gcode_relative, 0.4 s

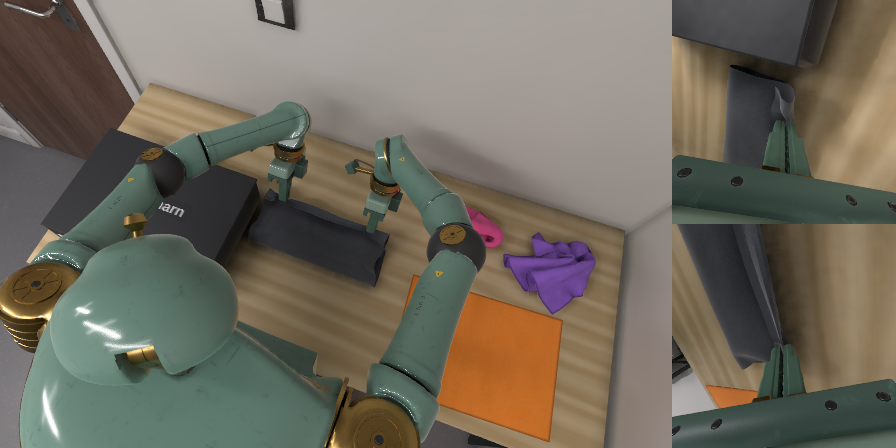R 508 -122 864, -39 0 -92, 92 0 -39, 2. L 509 106 865, -39 0 -92, 92 0 -39, 2. Base. Camera 61 -181 1838, 39 13 -91, 36 -93 2

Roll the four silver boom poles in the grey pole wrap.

T1 G91 G1 X3.4 Y-0.1 Z-24.0 A0.1 B0.9 C-0.1 S5.3
T2 G91 G1 X2.6 Y-0.3 Z-24.2 A-0.2 B0.9 C0.1 S0.0
